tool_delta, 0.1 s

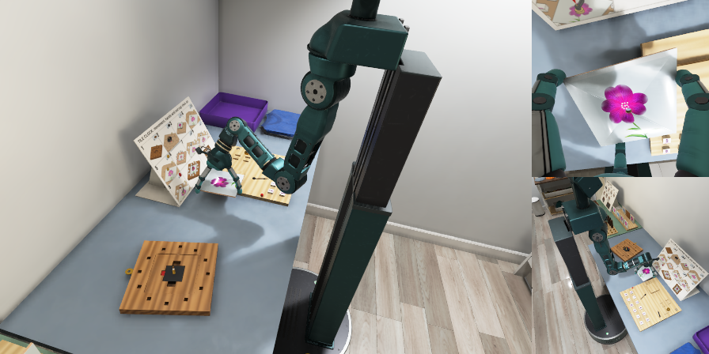R -112 771 964, 0 100 0, 82 0 57, 148, tips 0 -91 148, 77 45 149, -77 44 150. Base. Camera 857, 5 60 80, 100 -9 0

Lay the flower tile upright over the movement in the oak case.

R457449500501499496500t500513504i484489506m519488507 B500500500
